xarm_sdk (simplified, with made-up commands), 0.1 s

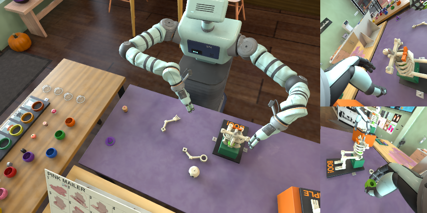R 524 62 191, -21 28 -94, 82 57 -1, 22, tips 13 24 104, 18 58 106, 2 59 108. L 615 384 224, 0 0 -100, -83 55 0, 55, tips 13 -6 105, 18 -73 105, 3 -73 105. Base. Camera 1125 230 1098, -49 -28 -82, -40 91 -7
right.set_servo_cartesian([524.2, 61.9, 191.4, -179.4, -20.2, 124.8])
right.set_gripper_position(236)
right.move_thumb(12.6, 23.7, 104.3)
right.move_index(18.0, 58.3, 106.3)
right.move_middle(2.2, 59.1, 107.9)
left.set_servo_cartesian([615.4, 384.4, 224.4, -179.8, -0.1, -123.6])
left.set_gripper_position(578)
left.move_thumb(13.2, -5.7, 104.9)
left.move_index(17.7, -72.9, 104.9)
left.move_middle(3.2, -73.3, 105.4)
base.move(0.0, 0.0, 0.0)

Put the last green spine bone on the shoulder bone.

right.set_servo_cartesian([511.5, 104.9, 215.1, -179.9, -20.0, 126.9])
right.set_gripper_position(78)
right.move_thumb(12.5, 32.4, 102.3)
right.move_index(17.7, 54.4, 106.1)
right.move_middle(2.5, 54.9, 106.7)
left.set_servo_cartesian([617.1, 389.6, 222.7, -179.8, -0.1, -124.8])
left.set_gripper_position(581)
left.move_thumb(13.0, -4.9, 104.7)
left.move_index(17.6, -72.9, 104.9)
left.move_middle(3.3, -73.5, 105.3)
base.move(-0.1, 0.0, 0.0)
